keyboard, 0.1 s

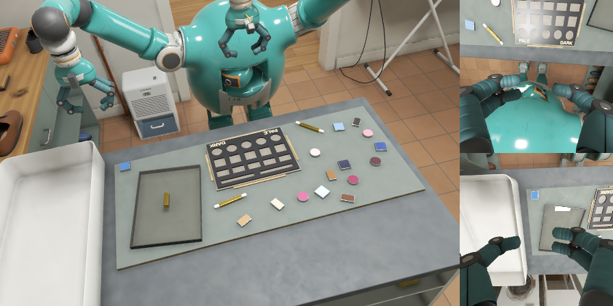R -408 580 708, 0 100 0, 97 0 23, 42, tips 0 -30 130, 12 29 130, -12 29 130. L -15 580 899, 0 100 0, -97 0 -22, 42, tips 0 31 130, 12 -28 130, -12 -28 130. Base. Camera 877, -7 74 67, 100 10 0

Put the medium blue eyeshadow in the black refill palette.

R> a3 w2 q2
